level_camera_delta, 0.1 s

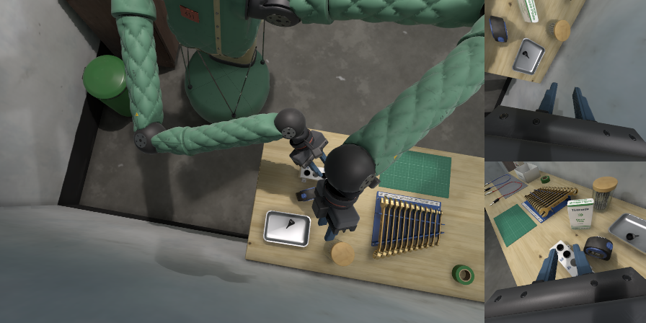R 256 888 101, 59 59 -54, -68 0 -74, 30. L 197 673 -67, 1 80 -60, 18 -59 -79, 31. Camera 1002, 0 99 14, 100 0 0

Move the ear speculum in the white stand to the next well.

R512509498501499500500 L499502496503496504500
